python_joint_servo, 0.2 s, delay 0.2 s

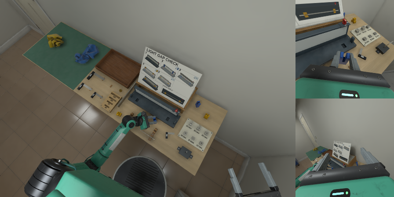R joints 71 126 -77 142 20 18 -105, 393 -389 1421, 83 55 -9, 55 -83 -4, 102. L joints -2 4 -16 106 36 -58 140, 535 35 968, 51 -63 -59, -77 -63 0, 29. Torso joints 867. Base. Camera 287 -95 2022, 33 21 -92, 41 -91 -6
right.servo_j([1.243, 2.203, -1.341, 2.470, 0.345, 0.316, -1.830])
right.gripper.move(0.102)
left.servo_j([-0.030, 0.067, -0.277, 1.844, 0.621, -1.019, 2.448])
left.gripper.move(0.029)
torso.move(0.867)
base.move(0.000, 0.000, 0.000)

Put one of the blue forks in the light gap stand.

right.servo_j([1.239, 2.192, -1.325, 2.484, 0.346, 0.288, -1.826])
left.servo_j([-0.031, 0.075, -0.270, 1.843, 0.639, -1.017, 2.442])
left.gripper.move(0.000)
base.move(0.021, 0.039, 0.002)
